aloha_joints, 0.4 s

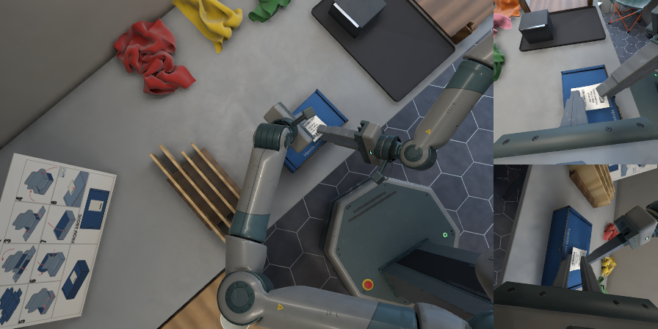R joints 79 2 -119 113 11 -72 29, 542 174 850, 65 45 -61, 63 13 77, 22. L joints 62 52 -79 99 94 -52 -42, 611 190 842, 12 -58 -80, -98 -20 -1, 0. Torso joints 725. Base. Camera 492 464 1858, 9 -6 -99, -52 -85 0
[1.080, 0.912, -1.372, 1.732, 1.648, -0.907, -0.726, 0.00, 1.387, 0.041, -2.080, 1.977, 0.191, -1.257, 0.502, 0.17, 0.725, 0.000, 0.000, 0.000]

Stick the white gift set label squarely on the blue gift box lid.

[1.077, 0.906, -1.377, 1.726, 1.643, -0.906, -0.724, 0.00, 1.379, 0.054, -2.080, 2.097, 0.176, -1.368, 0.517, 0.17, 0.724, 0.000, 0.000, 0.000]
